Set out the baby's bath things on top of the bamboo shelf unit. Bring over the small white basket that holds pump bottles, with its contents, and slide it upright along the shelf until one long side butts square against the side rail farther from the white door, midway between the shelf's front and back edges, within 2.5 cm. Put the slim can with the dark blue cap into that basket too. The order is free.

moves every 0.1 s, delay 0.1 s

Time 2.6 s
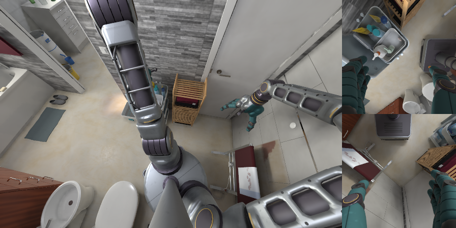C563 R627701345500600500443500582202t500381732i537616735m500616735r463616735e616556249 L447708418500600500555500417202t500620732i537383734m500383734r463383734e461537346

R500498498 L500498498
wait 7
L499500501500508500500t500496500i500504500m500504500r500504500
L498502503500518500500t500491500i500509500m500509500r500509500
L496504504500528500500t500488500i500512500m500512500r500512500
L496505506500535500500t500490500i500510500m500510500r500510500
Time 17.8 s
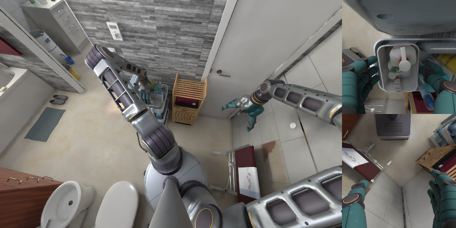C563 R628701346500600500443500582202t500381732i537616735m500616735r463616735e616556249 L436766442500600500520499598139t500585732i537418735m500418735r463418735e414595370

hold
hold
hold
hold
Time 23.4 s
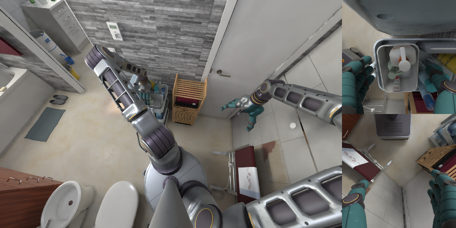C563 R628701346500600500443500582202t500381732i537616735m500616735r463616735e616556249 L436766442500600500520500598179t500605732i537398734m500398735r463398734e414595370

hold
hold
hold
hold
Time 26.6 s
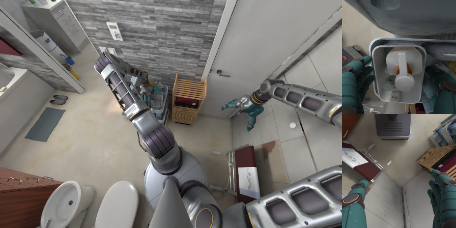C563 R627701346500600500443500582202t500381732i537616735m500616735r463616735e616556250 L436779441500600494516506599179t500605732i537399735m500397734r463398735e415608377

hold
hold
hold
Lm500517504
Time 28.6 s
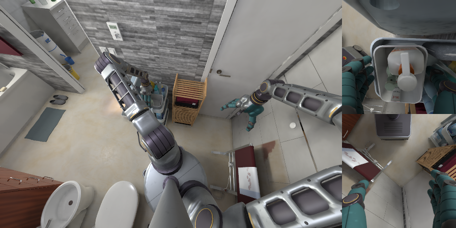C563 R627701346500600500443500582202t500381732i537616735m500616735r463616735e616556250 L436779442500600493516507598176t500605732i537399734m500400735r463398735e416608377

hold
hold
Lm500511503
Lm500510503
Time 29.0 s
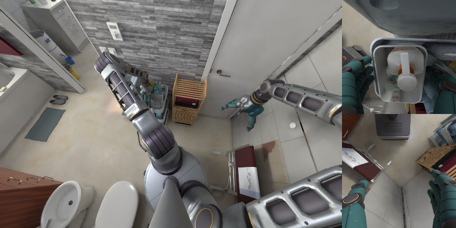C563 R627701346500600500443500582202t500381732i537616735m500616735r463616735e616556250 L436779442500600494516506598177t500605732i537399734m500399735r463398735e416608377

hold
hold
hold
Lm500510503
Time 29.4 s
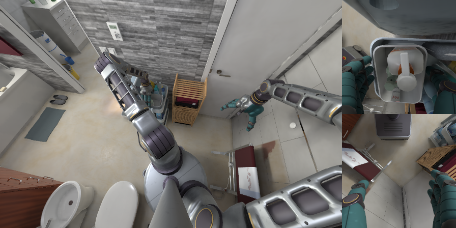C563 R627701346500600500443500582202t500381732i537616735m500616735r463616735e616556250 L436779442500600494516506598177t500605732i537399734m500399735r463398735e416608377

hold
hold
Lm500510503
hold
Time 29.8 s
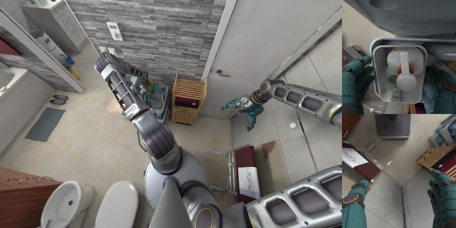C563 R627701346500600500443500582202t500381732i537616735m500616735r463616735e616556250 L436779442500600494516506598178t500605732i537399734m500399735r463398735e416608377

Lm500510503
hold
hold
hold
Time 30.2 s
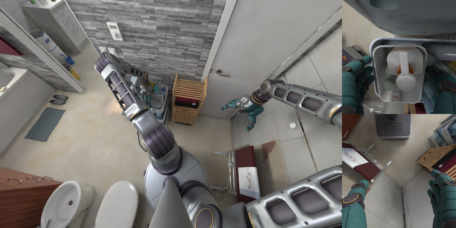C563 R627701346500600500443500582202t500381732i537616735m500616735r463616735e616556250 L436779442500600494516506598178t500605732i537399734m500398735r463398735e416608377

hold
hold
hold
hold
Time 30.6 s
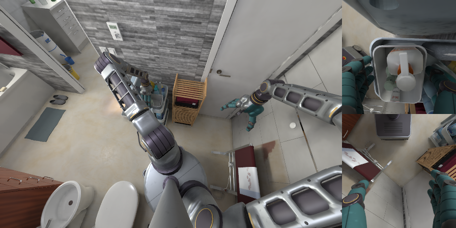C563 R627701346500600500443500582202t500381732i537616735m500616735r463616735e616556250 L436779442500600494516506598178t500605732i537399734m500398735r463398735e416608377

hold
hold
hold
hold
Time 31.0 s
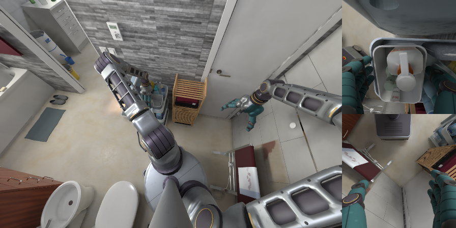C563 R627701346500600500443500582202t500381732i537616735m500616735r463616735e616556250 L436779442500600494516506598178t500605732i537399734m500398735r463398735e416608377

hold
hold
hold
hold
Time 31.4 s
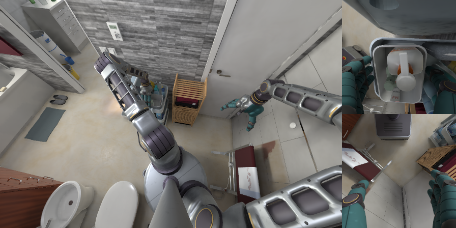C563 R627701346500600500443500582202t500381732i537616735m500616735r463616735e616556250 L436779442500600494516506598178t500605732i537399734m500398735r463398735e416608377

hold
hold
hold
hold
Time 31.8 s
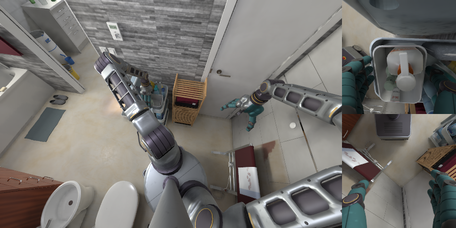C563 R627701346500600500443500582202t500381732i537616735m500616735r463616735e616556250 L436779442500600494516506598178t500605732i537399734m500398735r463398735e416608377

hold
hold
hold
hold
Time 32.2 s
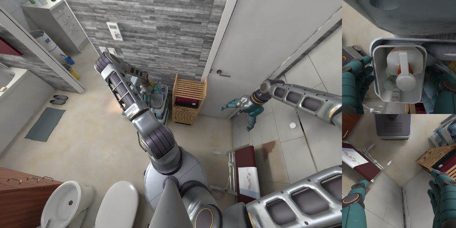C563 R627701346500600500443500582202t500381732i537616735m500616735r463616735e616556250 L436779442500600494516506598178t500605732i537399734m500398735r463398735e416608377

hold
hold
hold
hold
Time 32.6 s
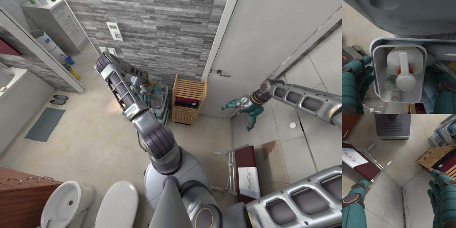C563 R627701346500600500443500582202t500381732i537616735m500616735r463616735e616556250 L436779442500600494516506598178t500605732i537399734m500398735r463398735e416608377

hold
hold
hold
hold
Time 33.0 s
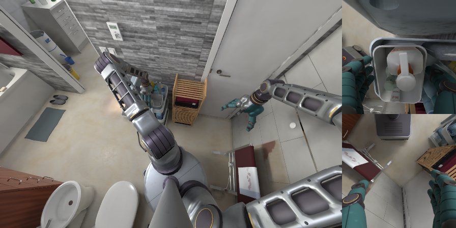C563 R627701346500600500443500582202t500381732i537616735m500616735r463616735e616556250 L436779442500600494516506598178t500605732i537399734m500398735r463398735e416608377

hold
hold
hold
hold
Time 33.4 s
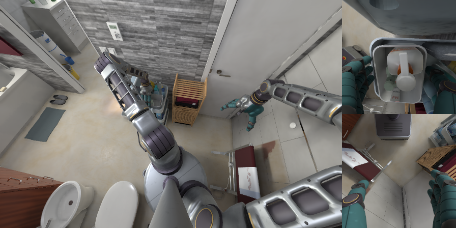C563 R627701346500600500443500582202t500381732i537616735m500616735r463616735e616556250 L436779442500600494516506598178t500605732i537399734m500398735r463398735e416608377

hold
hold
hold
hold
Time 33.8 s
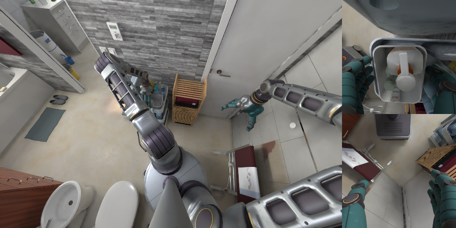C563 R627701346500600500443500582202t500381732i537616735m500616735r463616735e616556250 L436779442500600494516506598178t500605732i537399734m500398735r463398735e416608377

hold
hold
hold
L499501499t500498500i500503500m500509502r500502500
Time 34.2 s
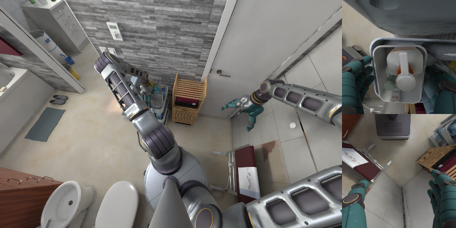C563 R627701346500600500443500582202t500381732i537616735m500616735r463616735e616556250 L436779442500600494516506598178t500605732i537399734m500398735r463398735e416608377

L499495499i500502500m500503501r500501500
L498493500507500499500t500493501i500504501m500504501r500503501
L496493500505501499500t500489502i500506501m500506501r500506501
L495496499503502500500t500488502i500506502m500506501r500506502
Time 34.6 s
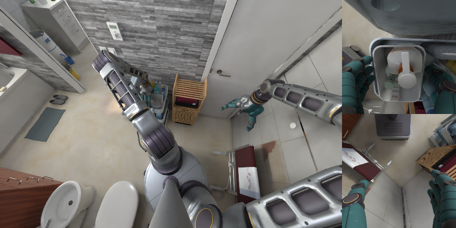C563 R627701346500600500443500582202t500381732i537616735m500616735r463616735e616556249 L436778442500600498516502599173t500602732i537401734m500400735r463399735e415605375

L495499499502502500500t500492501i500504501r500505501
L497503499t500507498i500497499m500497499r500497499
L498507499t500509497i500497499
L499508499t500509497i500497499m500496498
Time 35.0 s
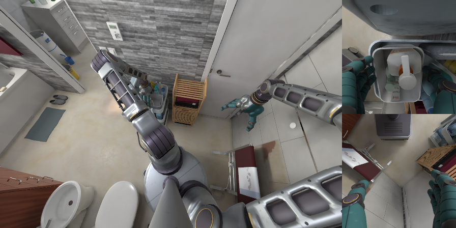C563 R627701346500600500443500582202t500381732i537616735m500616735r463616735e616556249 L434779442500600500518500598166t500598733i537402735m500403735r463403735e414605374

L500507499t500503499i500499500m500499499
Lt500500501
hold
L500499498
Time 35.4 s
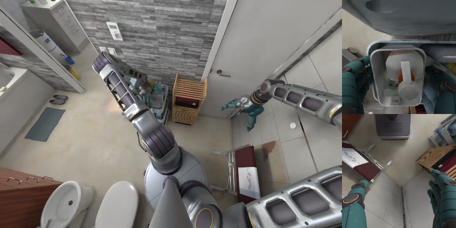C563 R628701346500600500443500582202t500381732i537616735m500616735r463616735e616556249 L435781442500600499519501598173t500603732i537401734m500401734r463401735e415607375

Lt500499500i500501500
Lr500501500
hold
hold
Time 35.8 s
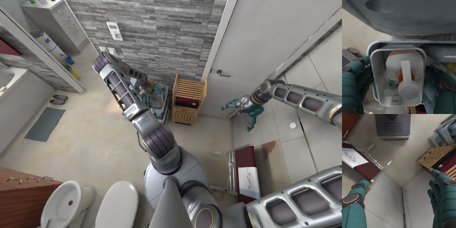C563 R628701346500600500443500582202t500381732i537616735m500616735r463616735e616556249 L435781442500600499519501598172t500602732i537401734m500401734r463401735e415607375

L500500499i500502501m500502501r500502500
L500501499t500494500i500508500m500508500r500507500
Lt500489500i500513500m500513500r500512500
Lt500490500i500513500m500513500r500513500
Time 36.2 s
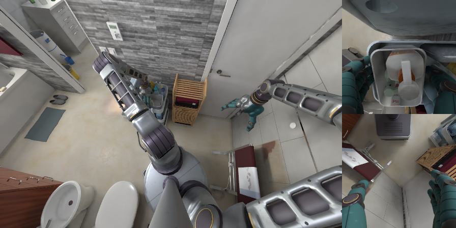C563 R627701346500600500443500582202t500381732i537616735m500616735r463616735e616556249 L434782442500600498519502598165t500598732i537404734m500405734r463404734e415608375

Lt500500501i500502501m500501501r500501501
L500498500t500490503i500505502m500504502r500502502
L500495499t500480503i500509502m500508502r500506502
L500491499t500477502i500512502m500511501r500509501
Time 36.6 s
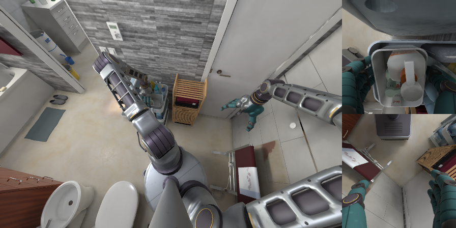C563 R628701346500600500443500582202t500381732i537616735m500616735r463616735e616556249 L435782442500600499518501598161t500597733i537407734m500408735r463409735e415607375

L500488499t500476501i500515501m500513501r500511500
L499484499
L500483499m500514501
L500481499t500476502m500513501
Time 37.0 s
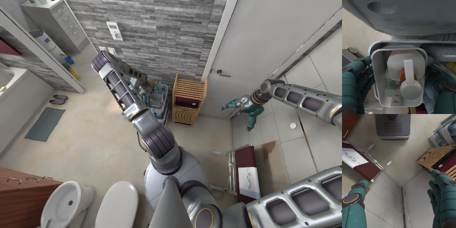C564 R628701345500600500443500582202t500381732i537616735m500616735r463616735e616556248 L435779441500600500519500598159t500596732i537407734m500409735r463410735e415604373

hold
L500491499
hold
hold
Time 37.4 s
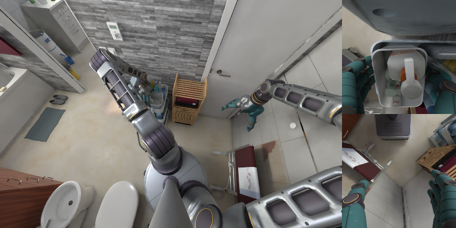C564 R628701345500600500443500582202t500381732i537616735m500616735r463616735e616556249 L435776441500600500519500598159t500597732i537408734m500409735r463410735e415602373

hold
L500494499501500500500
hold
hold
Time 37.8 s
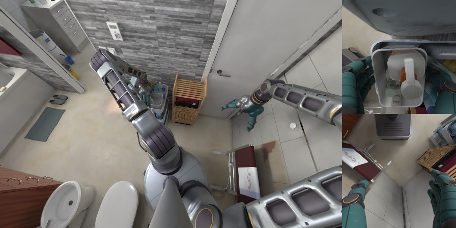C564 R628701345500600500443500582202t500381732i537616735m500616735r463616735e616556249 L435776442500600500519500598159t500597732i537408734m500409735r463410735e415602373

hold
hold
hold
hold
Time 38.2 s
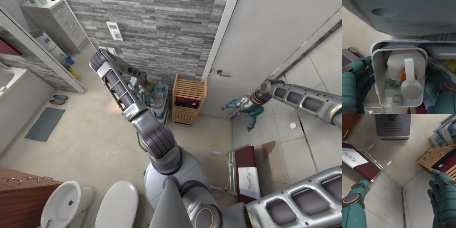C564 R628701345500600500443500582202t500381732i537616735m500616735r463616735e616556249 L435776442500600500519500598159t500597732i537408734m500409735r463410735e414602373

hold
hold
hold
hold
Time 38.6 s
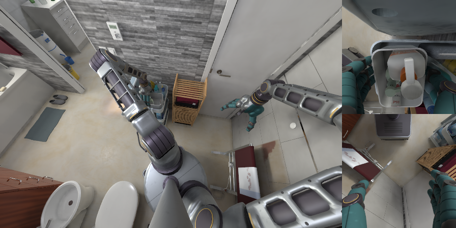C564 R628701345500600500443500582202t500381732i537616735m500616735r463616735e616556249 L435776442500600500519500598159t500597732i537408734m500409735r463410735e414602373

hold
L500493498
L500484498
L499473499e497490494
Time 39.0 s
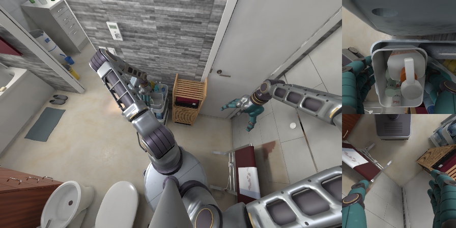C564 R628701345500600500443500582202t500381732i537616735m500616735r463616735e616556248 L435775441500600500519500598159t500597732i537408734m500409735r463410735e415600372

L499459499e497481490
L499449498e500473488
L500443499e502468486
L499441499e503468485
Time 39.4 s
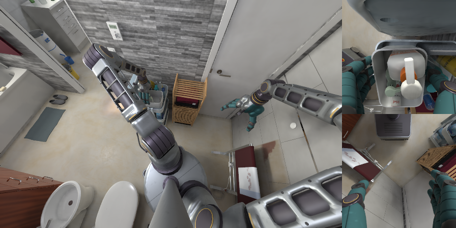C564 R628701345500600500443500582202t500381732i537616735m500616735r463616735e616556248 L435759441500600501519499598159t500597732i537408734m500409735r463411735e414587366

L499441499e504470485
L500441499e503473484
L502442499e501477483
L506443500e500481485
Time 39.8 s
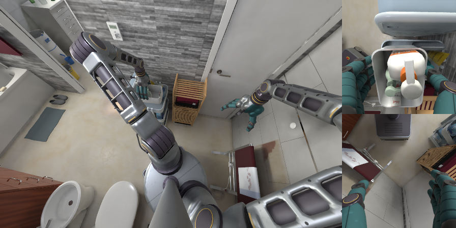C564 R628701345500600500443500582202t500381732i537616735m500616735r463616735e616556249 L435735441500600501519499598159t500597732i537408734m500409735r463411735e416572357

L515449501499497499500
L523456504499494499500
L529468504499489500500
L532477505500484500500
